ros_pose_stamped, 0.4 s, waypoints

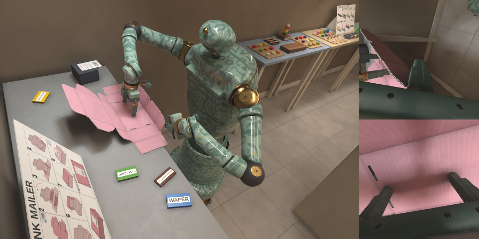R 503 -141 876, 9 0 -100, 1 100 0, 110. L 394 63 882, 0 -77 -64, 1 64 -77, 0. Base. Camera 845 703 1636, -47 -58 -67, -84 53 13
right_pose: {position: {x: 0.5031, y: -0.1412, z: 0.8756}, orientation: {x: 0.004, y: 0.999, z: 0.000, w: 0.045}}
right_gripper: {position: 0.1097}
left_pose: {position: {x: 0.3940, y: 0.0631, z: 0.8823}, orientation: {x: 0.005, y: 0.906, z: -0.423, w: 0.003}}
left_gripper: {position: 0.0000}
base: {forward: 0.0000, left: 0.0000, turn_left: 0.000}

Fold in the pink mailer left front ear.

right_pose: {position: {x: 0.5035, y: -0.1412, z: 0.8684}, orientation: {x: 0.004, y: 0.999, z: 0.003, w: 0.043}}
right_gripper: {position: 0.1100}
left_pose: {position: {x: 0.4335, y: 0.0619, z: 0.8966}, orientation: {x: 0.006, y: 0.911, z: -0.413, w: 0.001}}
base: {forward: 0.0001, left: -0.0001, turn_left: 0.000}
